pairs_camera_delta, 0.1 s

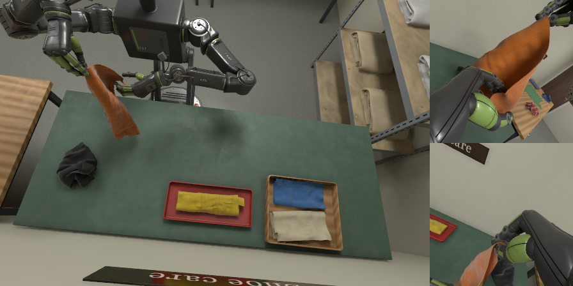R -401 -216 626, 14 63 76, -8 77 -63, 0, tips 15 41 124, 25 49 125, 6 44 125, -10 43 56, -22 42 51. L -368 -248 811, -94 -29 20, 34 -87 35, 37, tips 15 -21 125, 24 -72 126, 6 -74 125, -10 -40 66, -22 -39 60. Base. Camera 1005, 8 -33 -94

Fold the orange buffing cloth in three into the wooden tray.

R: position x=+0 y=+0 z=+0 thumb thumb_x=+6 thumb_y=+40 thumb_z=-23 index index_x=-7 index_y=-20 index_z=-10 middle middle_x=-3 middle_y=-16 middle_z=-12 ring ring_x=+0 ring_y=+0 ring_z=+0 little little_x=+1 little_y=-1 little_z=+1 | L: position x=+0 y=+0 z=+0 grip=-9 thumb thumb_x=+0 thumb_y=-4 thumb_z=+0 index index_x=+0 index_y=+6 index_z=+0 middle middle_x=+0 middle_y=+5 middle_z=+0 ring ring_x=+0 ring_y=+0 ring_z=+0 little little_x=+0 little_y=+0 little_z=+0 | base forward=+0 left=+0 turn_left=+0.0
